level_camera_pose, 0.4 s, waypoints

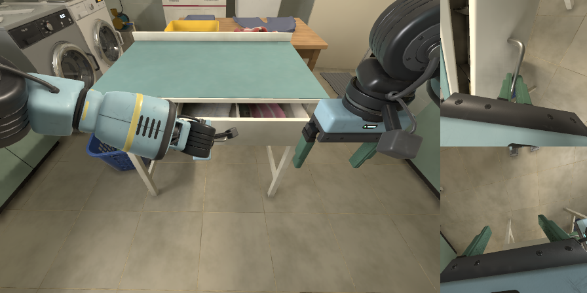R 202 268 206, 0 100 0, -100 0 0, 100. L -49 435 420, 1 73 69, -1 69 -73, 10. Base. Head 0 48. Camera 1152, 0 74 67, 100 0 0
R551567301500600500400500500100 L488609355501573569499569427010 B500500500 E500500

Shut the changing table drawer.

R551567302500600500400500500100 L488609367501572569499569428000
